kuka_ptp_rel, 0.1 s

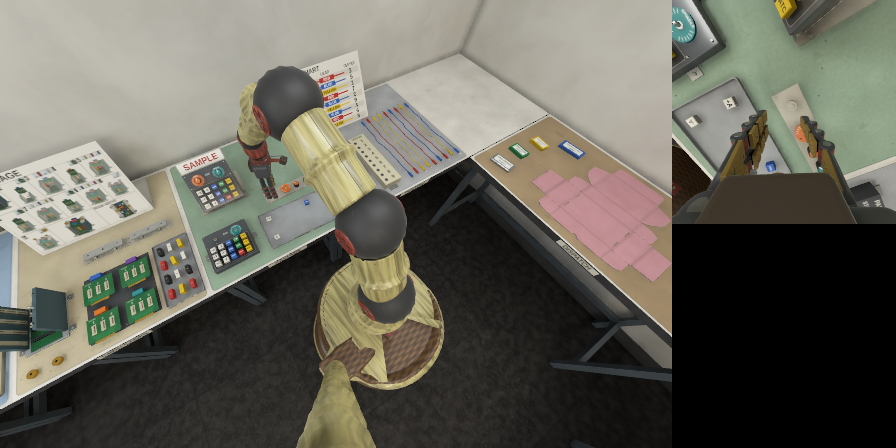R joints 0 24 32 82 1 42 -58, 644 7 79, 0 1 -100, 84 -54 -1, 53. Torso joints 264. Camera 29 153 885, 35 -28 -89, -62 -79 0

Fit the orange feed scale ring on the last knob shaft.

PTP_REL {A1 1.36, A2 0.85, A3 -0.18, A4 -0.77, A5 -0.24, A6 0.16, A7 5.97}
GRIP(54.0)
